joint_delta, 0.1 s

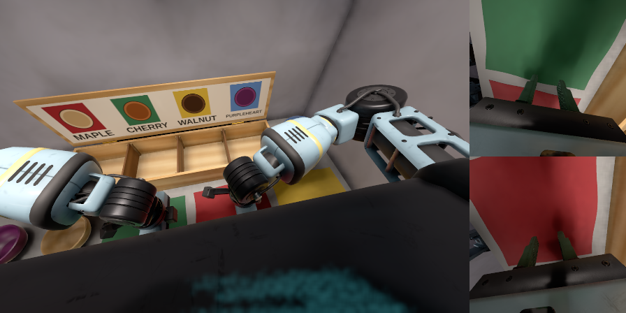R joints 99 23 -105 130 -109 82 20, 279 -64 61, 0 0 -100, 100 0 0, 39. L joints 116 36 -124 140 70 -66 16, 274 151 62, -1 0 -100, 100 -1 -1, 39. Torso joints 465. Base. Head -12 55. Camera 147 -16 552, 56 -11 -82, -20 -98 0

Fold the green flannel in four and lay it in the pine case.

R500496500500500502503500 L500504499503497500500500 B493513500
